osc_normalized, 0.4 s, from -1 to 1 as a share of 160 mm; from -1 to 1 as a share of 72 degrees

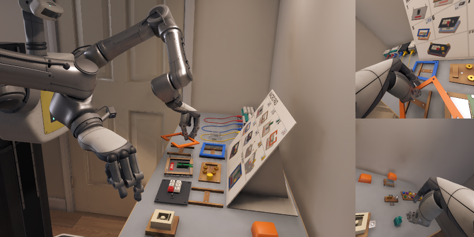R 531 -432 163, 31 -13 -94, 77 -55 32, 19, tips 15 26 134, 16 76 136, 7 47 80, -11 44 71. L 576 130 78, 0 -1 -100, -71 -70 0, 6, tips 17 -38 134, 26 -60 136, 7 -61 135, -11 -46 60. Base. Camera 708 -917 481, -16 94 -30, 98 18 2

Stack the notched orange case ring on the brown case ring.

[0.000, 0.000, 0.000, 0.000, 0.000, 0.000, 0.63, 0.000, 0.000, 0.000, 0.000, 0.000, 0.000, 0.000, 0.000, 0.000, 0.000, 0.000, 0.000, -0.042, -0.100, 0.046, 0.000, -0.003, 0.228, 1.00, 0.000, 0.000, 0.000, 0.000, 0.000, 0.000, 0.000, 0.000, 0.000, 0.000, 0.000, 0.000, 0.000, 0.000, 0.000]
